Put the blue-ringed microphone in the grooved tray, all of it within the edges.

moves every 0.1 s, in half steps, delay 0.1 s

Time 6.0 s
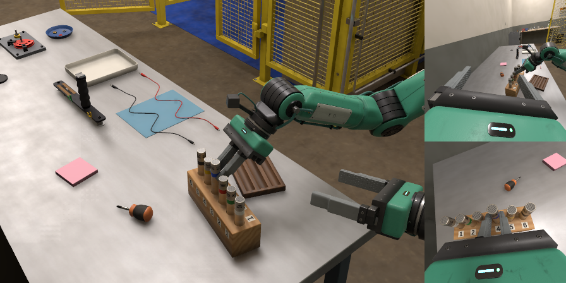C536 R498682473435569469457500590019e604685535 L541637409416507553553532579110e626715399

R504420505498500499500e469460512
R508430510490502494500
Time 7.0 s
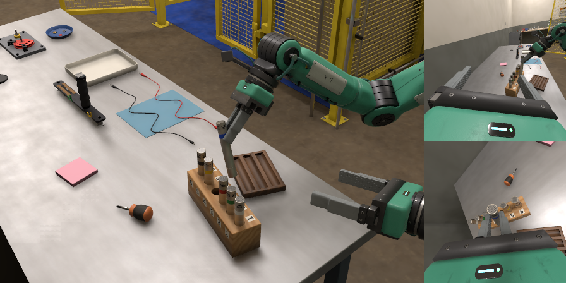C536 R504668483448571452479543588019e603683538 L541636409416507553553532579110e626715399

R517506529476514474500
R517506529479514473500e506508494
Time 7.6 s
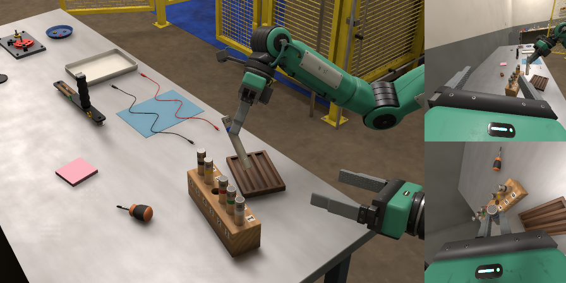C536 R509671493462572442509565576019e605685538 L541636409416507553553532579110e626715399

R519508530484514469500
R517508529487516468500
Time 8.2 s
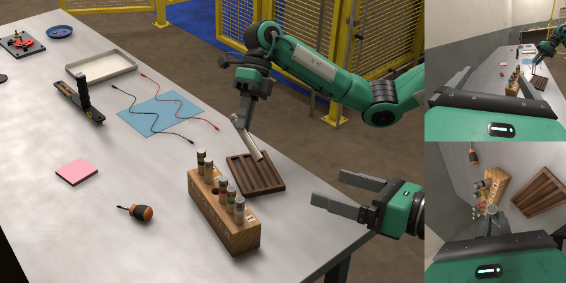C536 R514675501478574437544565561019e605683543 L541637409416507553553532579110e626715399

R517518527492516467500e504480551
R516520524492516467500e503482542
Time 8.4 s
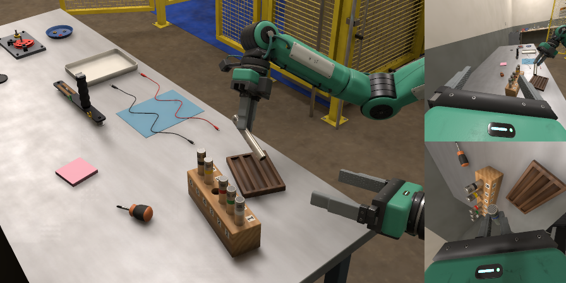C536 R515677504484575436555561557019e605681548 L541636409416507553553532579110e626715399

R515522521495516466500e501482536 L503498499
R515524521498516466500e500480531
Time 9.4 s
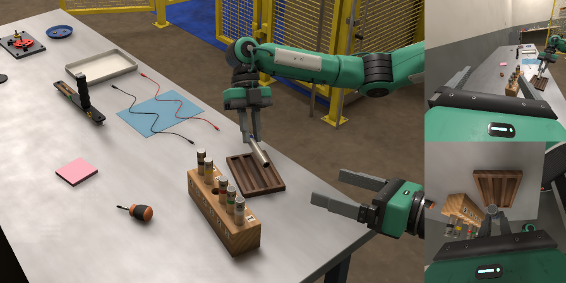C536 R521694512511577437594513532019e605673559 L541636409416507553553532579110e626715399

R505522503506512478500
R504518500504508486500
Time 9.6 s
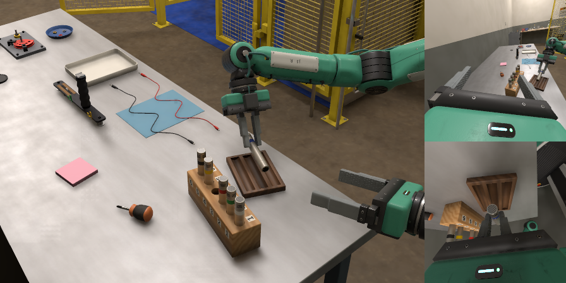C536 R521696513515577438596504528019e604672559 L541636409416507553553532579110e626715399

R504516500502504492500
hold
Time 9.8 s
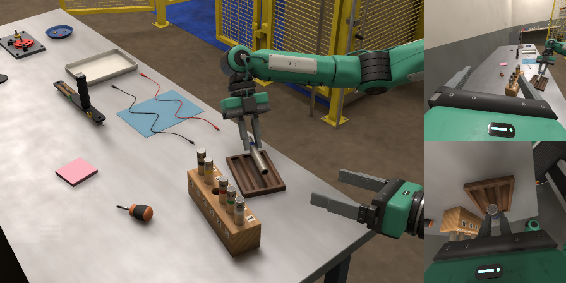C536 R521698513516577439597500526019e603672558 L541636409416507553553532579110e626715399

hold
R501498498
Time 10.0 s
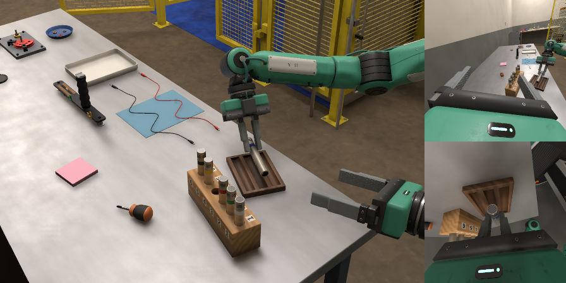C536 R521699513517577439597500526019e603672558 L541636409416507553553532579110e626715399

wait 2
R501504498
R499512495
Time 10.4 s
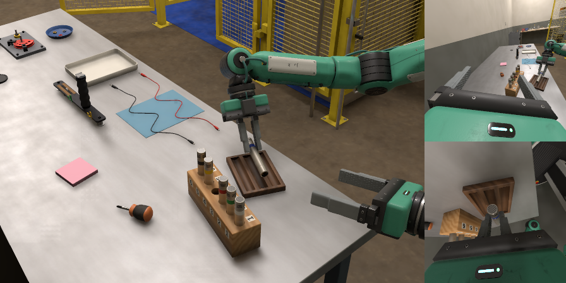C536 R521699513516577439597500526019e603672558 L541636409416507553553532579110e626715399

R498520492499502502500
R498524492
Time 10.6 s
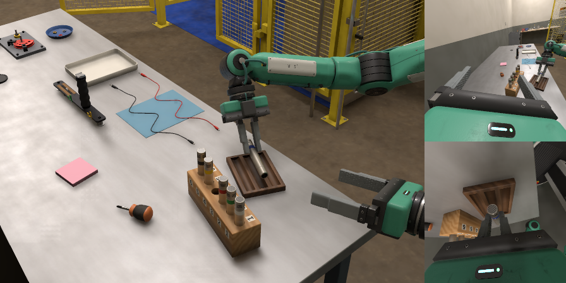C536 R521701512516577439597500526019e603673557 L541636409416507553553532579110e626715399

R500524496
R502518497
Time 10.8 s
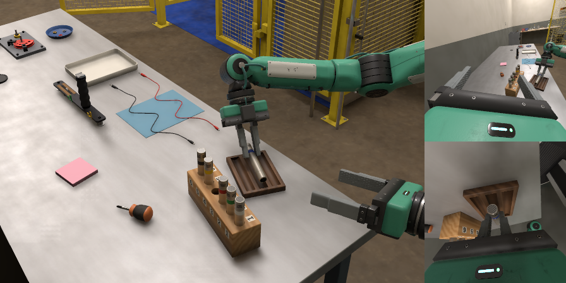C536 R520704511515577438597501525019e604674557 L541636409416507553553532579110e626715399

R503514499
R503510499
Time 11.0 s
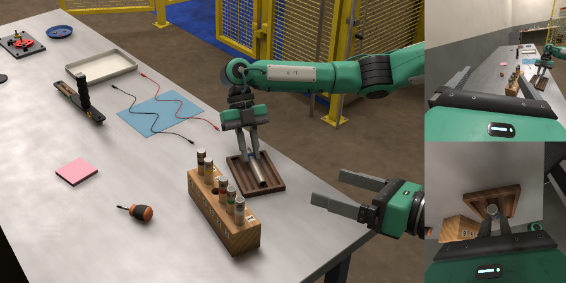C536 R520706511515577438597501525019e604674557 L541636409416507553553532579110e626715399

R502504501
hold
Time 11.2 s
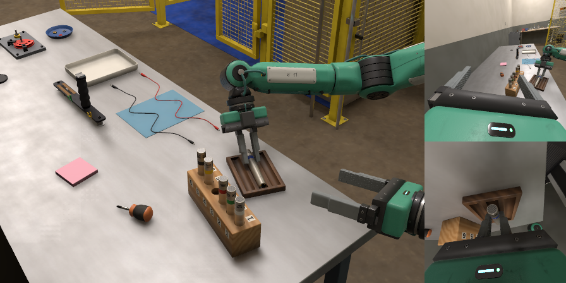C536 R520707511516577438597501525019e604675556 L541636409416507553553532579110e626715399

R502498501
R503498499
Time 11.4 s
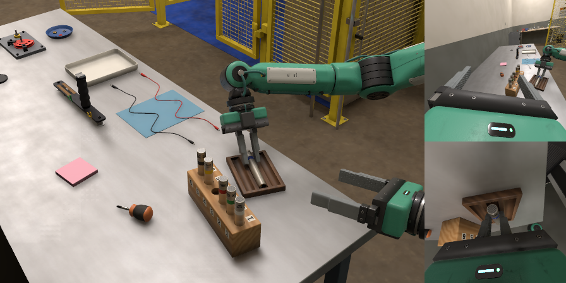C536 R520707511516577438597501525019e604675556 L541636409416507553553532579110e626715399

R503498499500500500510 L503498499
R503498499500500500508
hold
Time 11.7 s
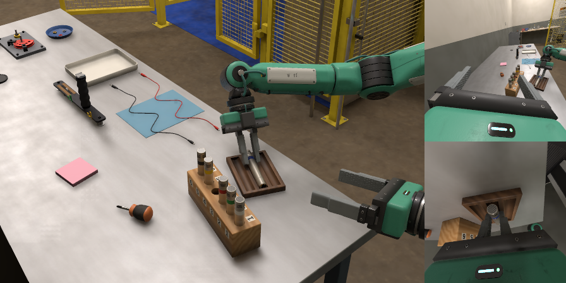C536 R520707511516577438597501525028e604675556 L541636409416507553553532579110e626715399

hold
hold
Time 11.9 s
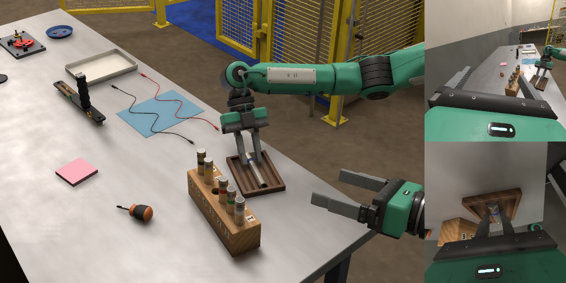C536 R520707511516577438597501525027e604675557 L541636409416507553553532579110e626715399

R502488501
R501476503500500500533
R500456507
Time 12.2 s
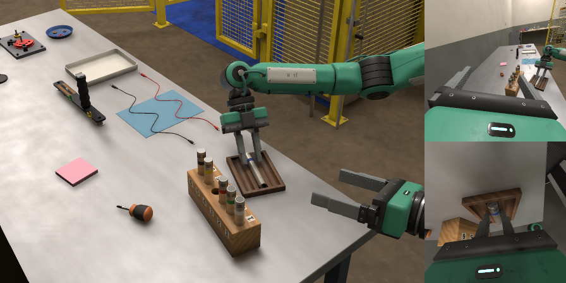C536 R520706511516577438597501525029e604674557 L541636409416507553553532579110e626715399

R500438512
R496418521
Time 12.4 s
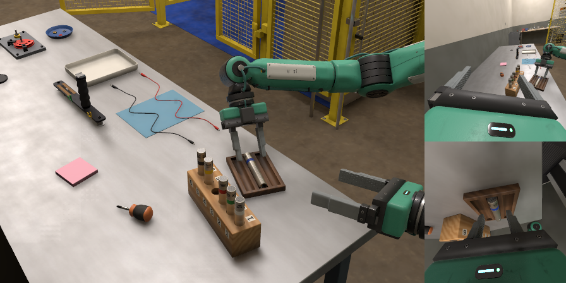C536 R520701512516577438597501525060e603672558 L541636409416507553553532579110e626715399

R495408527e482446526
R495414527e484436535
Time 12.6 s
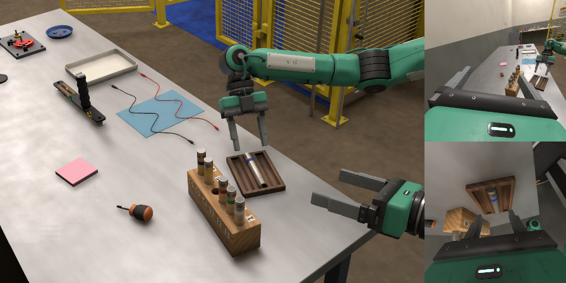C536 R519692515515577438597501525060e601667561 L541636409416507553553532579110e626715399

R497430524e487444529
R498450518e490460517
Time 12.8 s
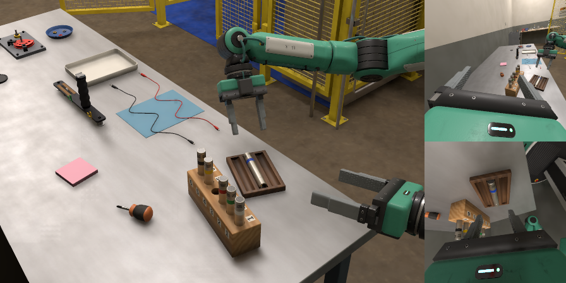C536 R519684518515577438597501525060e600661565 L541636409416507553553532579110e626715399

R499468509e492472509
R500484504
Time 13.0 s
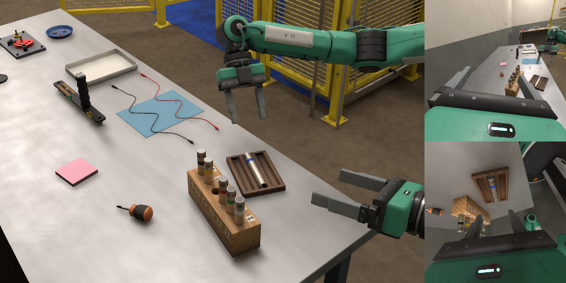C536 R518679519516577438597501525060e600658566 L541636409416507553553532579110e626715399

hold
hold
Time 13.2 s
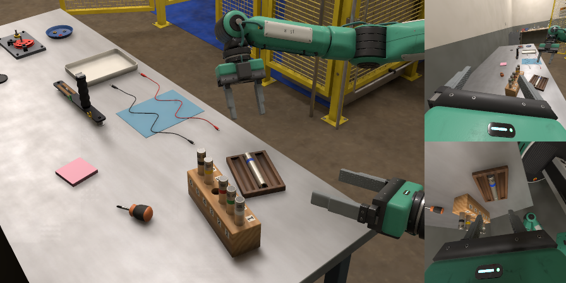C536 R518678520516577438597501525060e600657567 L541636409416507553553532579110e626715399

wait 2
R504498498
R502498497
